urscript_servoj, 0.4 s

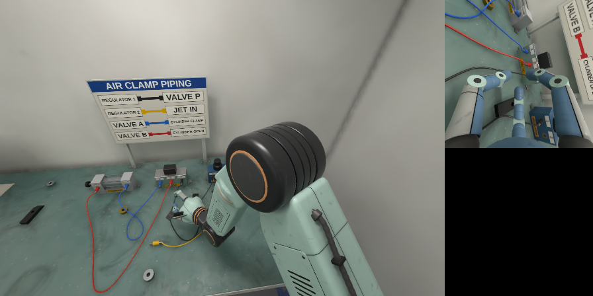R joints -28 33 128 -10 -55 58, 489 321 938, 73 57 -38, 68 -57 46, 30, tips 0 -23 146, 20 11 147, -20 12 147. Torso joints 260. Base. Head -7 38. Camera 59 199 1522, 79 -10 -61, -13 -99 0
servoj([-0.4812, 0.5706, 2.2301, -0.1724, -0.9650, 1.0136])
rq_move(202)
set_thumb([0.000, -0.023, 0.146])
set_index([0.020, 0.011, 0.147])
set_middle([-0.020, 0.012, 0.147])
set_torso([0.260])
set_base([0.000, 0.000, 0.0000])
set_head([-0.1291, 0.6553])

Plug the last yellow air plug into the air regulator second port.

servoj([-0.3589, 0.5198, 2.2584, -0.6838, -0.9132, 1.1585])
set_base([0.000, 0.000, -0.0004])
